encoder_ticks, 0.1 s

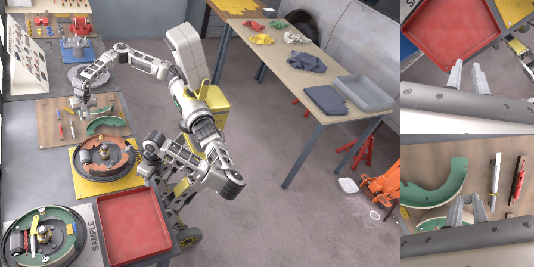R joints 97 43 -101 89 -84 83 -56, 496 -222 75, -1 1 -100, 98 18 0, 19. L joints 147 76 -121 117 -68 106 -9, 329 342 234, 0 0 -100, -76 -65 0, 19. Torso joints 364. Base. Camera 572 998 1165, -38 -62 -68, -91 36 18
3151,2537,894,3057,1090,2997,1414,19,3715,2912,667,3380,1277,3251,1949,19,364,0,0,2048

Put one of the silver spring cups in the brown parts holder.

3117,2556,882,3027,1064,2965,1363,0,3715,2911,667,3379,1277,3252,1949,19,364,0,0,2048
